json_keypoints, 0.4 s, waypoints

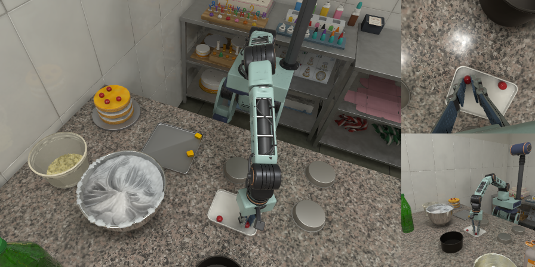R 673 165 897, 0 0 -100, 57 -82 0, 17. Base. Camera 1096 137 1784, -61 -22 -76, -37 93 3
{"arm": {"points": [673.7, 165.2, 1016.6, 662.6, 179.9, 896.6, 684.0, 149.3, 896.7]}, "base": [0.0, 0.0, 0.000]}

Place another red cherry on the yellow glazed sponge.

{"arm": {"points": [670.6, 158.3, 1051.0, 660.1, 172.5, 931.0, 680.7, 143.1, 931.0]}, "base": [0.0, 0.1, 0.000]}
